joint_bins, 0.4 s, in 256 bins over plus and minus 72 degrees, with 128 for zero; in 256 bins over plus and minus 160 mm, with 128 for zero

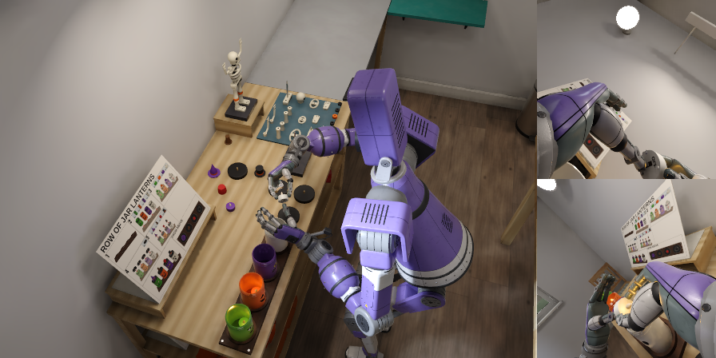R joints 51 44 -37 106 117 -48 14, 421 -17 230, -48 84 -24, 87 50 0, 17, tips 14 25 124, 14 69 125, 7 45 63, -11 43 56. L joints 12 22 -36 116 57 43 15, 427 57 238, 73 -64 24, -48 -73 -49, 95, tips 14 8 124, 21 -101 126, 3 -103 125, -12 -104 122. Torso joints 437. Base. Camera 54 939 1552, 26 -59 -77, -94 -34 -6

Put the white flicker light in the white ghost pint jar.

128 128 128 128 128 128 128 6 128 128 128 128 128 128 128 128 128 128 128 128 122 135 128 129 125 135 134 255 129 129 128 128 128 128 128 128 128 128 128 128 128 128 128 128
